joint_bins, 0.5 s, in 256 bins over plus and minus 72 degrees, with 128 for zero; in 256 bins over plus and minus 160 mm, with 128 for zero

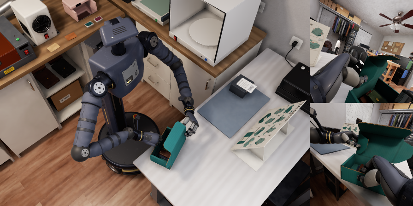R joints 51 62 -104 128 145 38 -51, 401 -101 859, 21 56 -80, 93 14 34, 0, tips 16 40 123, 17 51 125, 7 45 63, -10 42 56, -22 42 51. L joints 21 29 -47 97 121 -9 -28, 523 -30 935, 8 -95 -31, -90 7 -43, 8, tips 17 -27 124, 21 -54 125, 3 -47 125, -12 -49 122, -28 -50 110. Torso joints 720. Base. Camera 869 -772 2418, -34 45 -82, 81 59 -1

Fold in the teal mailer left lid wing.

128 128 128 128 128 128 128 0 128 128 128 128 128 128 128 128 128 128 128 128 128 128 128 125 133 131 132 134 126 123 137 127 143 128 127 110 128 128 109 129 128 109 128 128 109 128 128 128 128 128
